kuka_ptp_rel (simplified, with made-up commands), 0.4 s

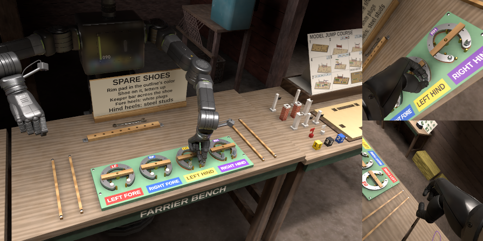R joints 90 66 -72 92 87 -71 6, 524 -357 301, 0 1 -100, 94 35 0, 10, tips 17 29 106, 17 65 108, 7 43 74, -10 40 66, -22 39 59. L joints 74 18 -78 41 79 -98 -165, 581 225 55, 37 -5 -93, 92 -13 37, 5, tips 17 -37 125, 24 -58 126, 6 -55 124, -10 -43 56, -22 -41 51. Torso joints 380. Base. Camera 1366 -294 920, -72 37 -59, 41 91 7

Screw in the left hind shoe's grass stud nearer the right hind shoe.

R: PTP_REL {A1 -0.03, A2 0.06, A3 0.00, A4 0.04, A5 0.02, A6 0.04, A7 -0.02}
L: PTP_REL {A1 -0.09, A2 0.02, A3 1.93, A4 -0.65, A5 1.43, A6 0.44, A7 11.39}
L: GRIP(7.7)
L: SET_thumb({thumb_x 2.0, thumb_y 15.2, thumb_z 4.7})
L: SET_index({index_x 1.6, index_y -10.7, index_z 3.5})
L: SET_middle({middle_x -0.5, middle_y -4.2, middle_z 1.3})
